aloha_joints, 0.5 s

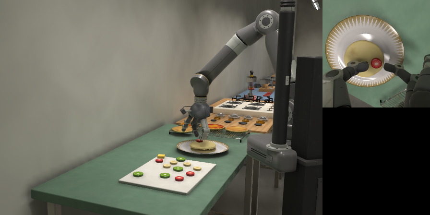R joints -13 18 28 121 -27 50 35, 420 271 55, 3 0 -100, 100 3 3, 37, tips 0 -31 158, 30 125 157, 0 29 160, -30 123 159. Torso joints 666. Base. Camera -1220 970 510, 94 -29 -17, -29 -96 1
[-0.228, 0.314, 0.484, 2.108, -0.471, 0.864, 0.610, 0.24, 0.000, -0.031, 0.158, 0.030, 0.125, 0.157, 0.000, 0.029, 0.160, -0.030, 0.123, 0.159, 0.666, 0.000, 0.000, 0.000]

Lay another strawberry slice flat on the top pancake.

[-0.420, 0.312, 0.464, 2.054, -0.471, 0.938, 1.054, 0.25, 0.000, -0.032, 0.157, 0.030, 0.124, 0.157, 0.000, 0.030, 0.160, -0.030, 0.126, 0.156, 0.666, 0.000, 0.000, 0.000]
